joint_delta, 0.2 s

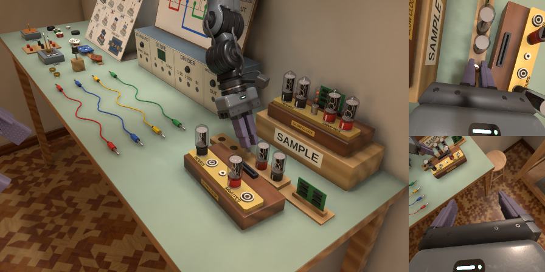R joints 15 38 -43 124 -57 -38 -122, 357 -27 1132, 26 59 -76, 90 -43 -2, 94. L joints -2 74 -67 98 11 -21 -100, 289 460 923, 49 0 -87, 0 -100 0, 14. Torso joints 698. Base. Camera 776 -32 1381, -68 50 -54, 59 81 0

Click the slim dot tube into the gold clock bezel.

L500500500500500500500486
